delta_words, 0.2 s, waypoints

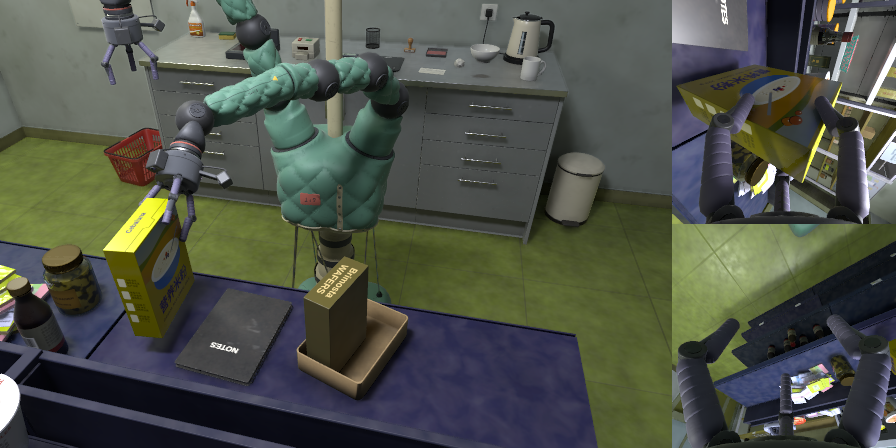R -509 421 1244, 0 100 0, 98 0 -18, 102. L -324 537 757, -13 51 -85, 41 -75 -51, 77. Camera 743, -1 57 82, 100 1 0

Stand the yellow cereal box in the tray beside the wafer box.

R right 0 tipaway 0 open 1 L right 100 up 60 near 40 tipnear 1 cw 3 tipright 1 close 4
